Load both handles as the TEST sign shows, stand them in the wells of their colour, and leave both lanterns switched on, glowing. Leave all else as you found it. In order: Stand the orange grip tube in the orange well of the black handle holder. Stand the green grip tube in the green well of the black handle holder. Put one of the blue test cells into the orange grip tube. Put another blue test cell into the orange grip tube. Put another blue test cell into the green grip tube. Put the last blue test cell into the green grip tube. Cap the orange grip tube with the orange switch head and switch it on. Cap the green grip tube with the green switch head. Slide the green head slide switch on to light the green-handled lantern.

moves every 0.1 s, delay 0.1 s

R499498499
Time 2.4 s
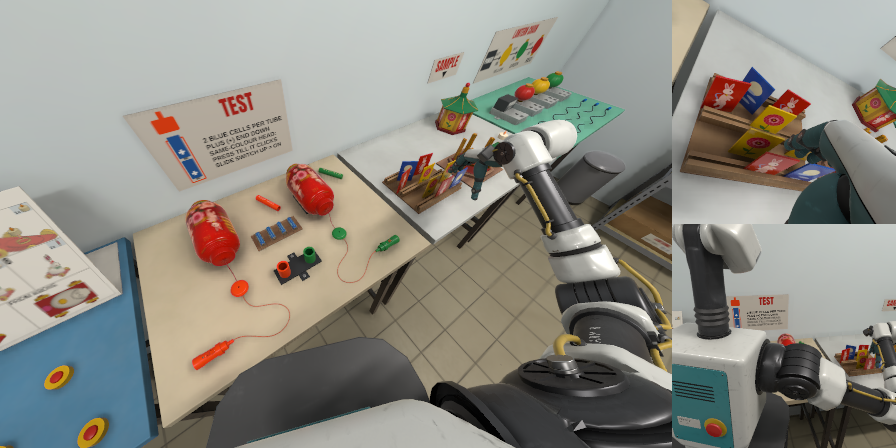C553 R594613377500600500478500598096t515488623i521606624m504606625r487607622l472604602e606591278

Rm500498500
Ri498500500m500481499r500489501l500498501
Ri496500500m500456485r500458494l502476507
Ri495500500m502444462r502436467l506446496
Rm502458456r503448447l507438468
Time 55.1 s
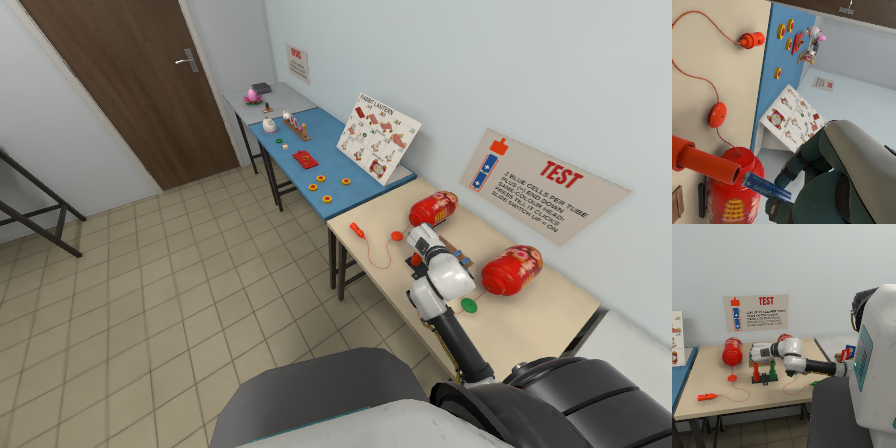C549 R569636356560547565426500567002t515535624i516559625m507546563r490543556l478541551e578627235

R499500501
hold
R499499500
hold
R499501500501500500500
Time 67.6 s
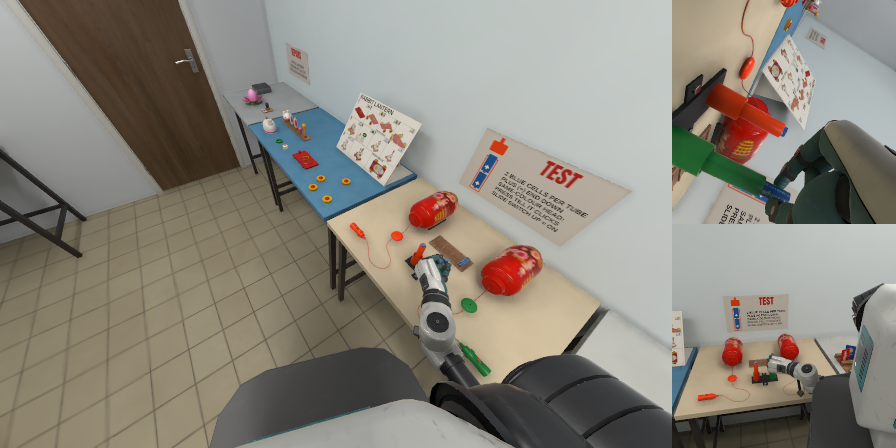C549 R577644338580516558441497581003t515534624i516558625m506545562r490542556l478541551e580621218

hold
hold
hold
R499500501t501508498i501492498
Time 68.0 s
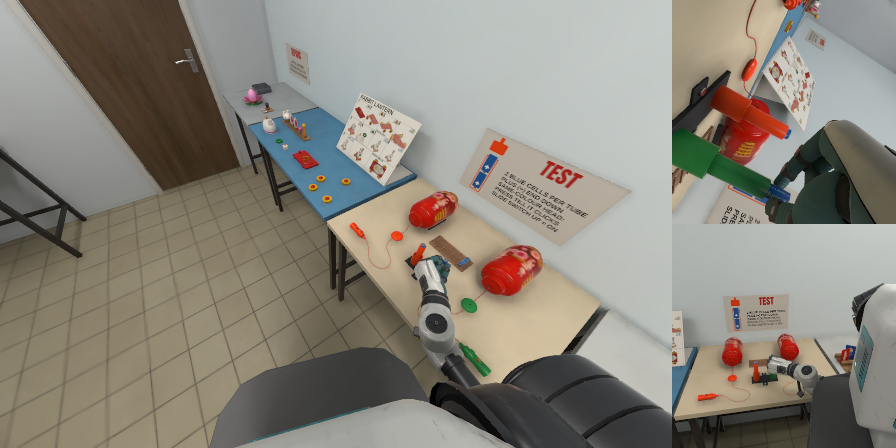C549 R577645338579516559441497581003t515534624i516558625m506545562r490542556l478541551e580621219

Rt500502499i500498499
Rt500499500i500501500
R498498500t500497500i500503500
R497494499t500495500i499505500
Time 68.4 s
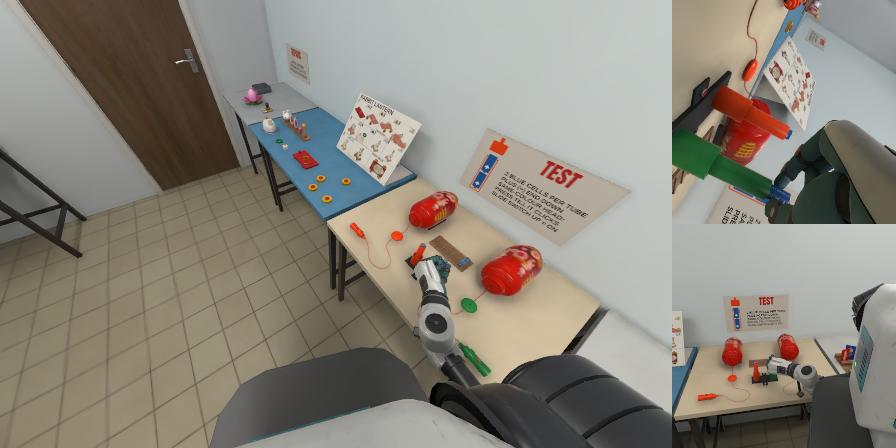C549 R578645339579516559441497581004t515533624i516559626m506545562r490542556l478541551e580621219

R497491498t500496500
R499491500499500501500t500498500m500500502r500498502l500499501
R504493503498500503500i500502500m500499507r500498506l501498505
R515496511495500509500m500499505l500499504
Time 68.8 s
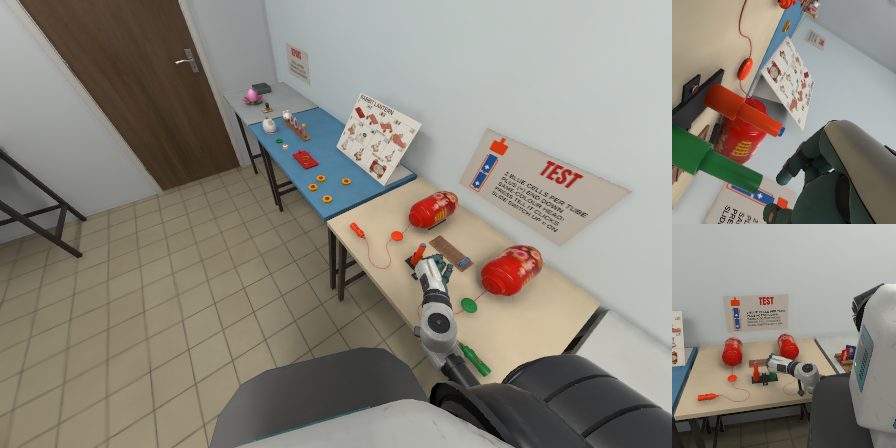C549 R577643338579517559441497581011t515529624i515564626m506545563r490541557l478541551e580621218

R525500518492499514500m500499508l501499503
R529506522488499517500r500500502l500500502
R529512522485500518500m500500505r500500502
R528516521483500518500l500500502
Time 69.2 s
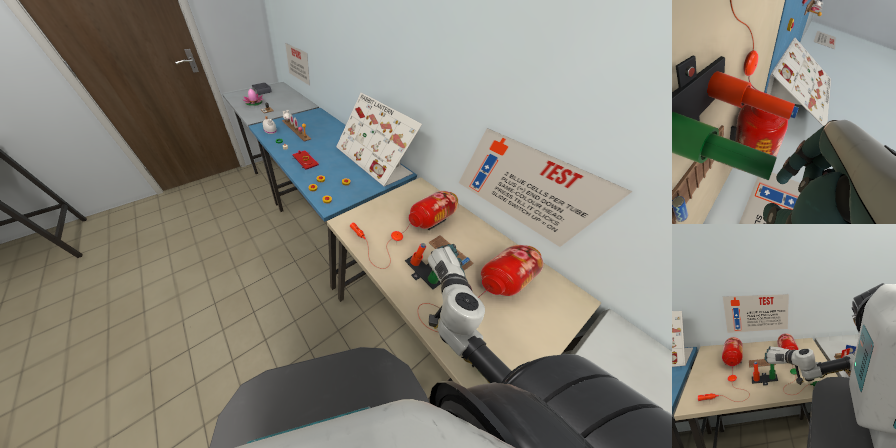C549 R588645345572541556441496580011t515529624i515565626m507543572r490540562l478540556e594614226

R526519518483501517500m500500502r500500502
R524520513484502517500r500500502l500500502
R523519510485502516500r500500502
R521517508487502515500
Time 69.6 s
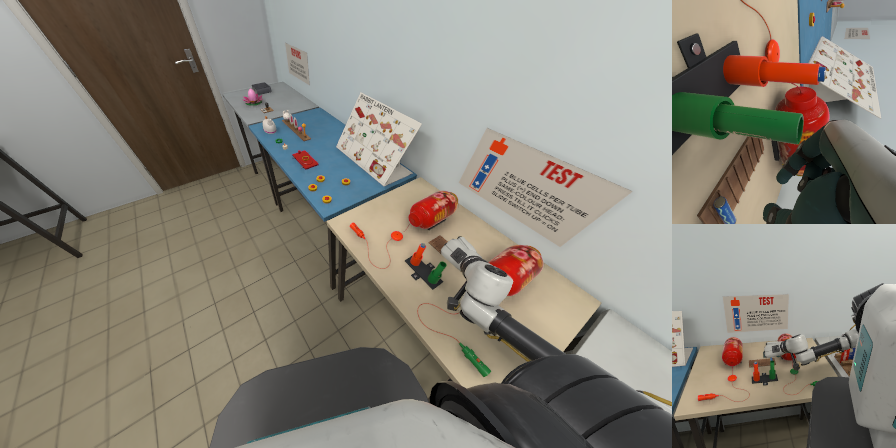C549 R597654351561566544442500581011t515529624i515565626m507543574r490540564l478540558e609601239

R518515507489503514500l501500501
R515512504492503512500
R511509503495503510500
R506507501498502506500
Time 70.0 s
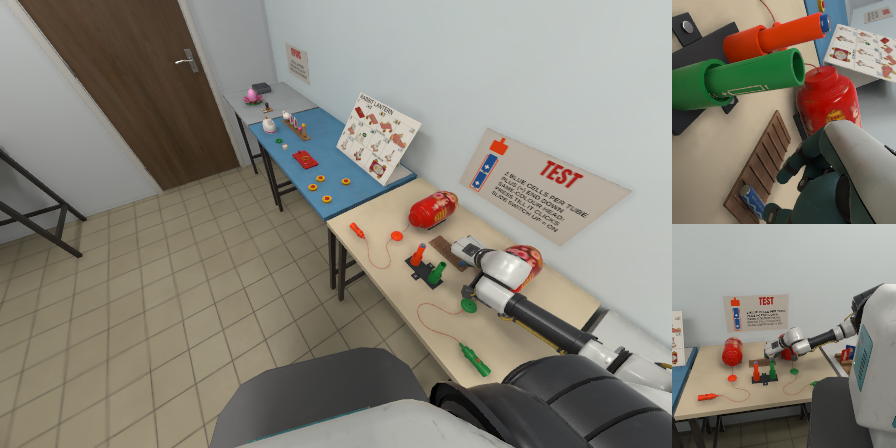C549 R606662353546584529445501583011t515529624i515565626m507543574r490540566l479540559e614593246

R502505500
R500503500500500501500
R499500500
hold
